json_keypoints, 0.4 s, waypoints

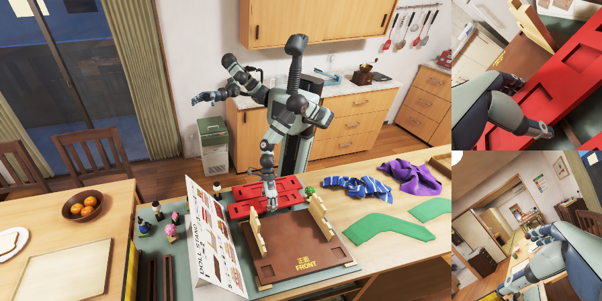R 586 -136 459, 87 49 -8, 49 -87 8, 81, tips 13 -10 103, 18 89 104, 3 90 105, -11 90 102. L 565 263 69, 9 -5 -99, -48 -88 0, 75, tips 13 3 105, 17 -84 105, 3 -85 106, -11 -85 102. Base. Camera 1157 672 942, -51 -59 -62, -74 67 -3
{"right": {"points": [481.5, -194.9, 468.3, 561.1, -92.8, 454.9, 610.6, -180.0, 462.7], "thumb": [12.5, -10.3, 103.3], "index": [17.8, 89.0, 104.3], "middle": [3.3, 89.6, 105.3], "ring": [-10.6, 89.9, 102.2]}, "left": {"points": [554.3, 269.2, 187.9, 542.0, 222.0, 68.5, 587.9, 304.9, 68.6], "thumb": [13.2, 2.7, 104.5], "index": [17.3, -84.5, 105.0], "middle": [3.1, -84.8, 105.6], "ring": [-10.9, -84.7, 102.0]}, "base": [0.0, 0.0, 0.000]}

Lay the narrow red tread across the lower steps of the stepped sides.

{"right": {"points": [481.6, -194.8, 468.0, 561.3, -92.8, 454.6, 610.8, -180.0, 462.5]}, "left": {"points": [553.6, 268.7, 197.3, 545.5, 227.0, 78.2, 584.2, 296.7, 77.9], "thumb": [12.3, -29.4, 103.5], "index": [16.8, -64.5, 107.0], "middle": [3.4, -75.9, 106.2], "ring": [-10.5, -79.8, 102.9]}, "base": [0.2, -0.2, 0.000]}
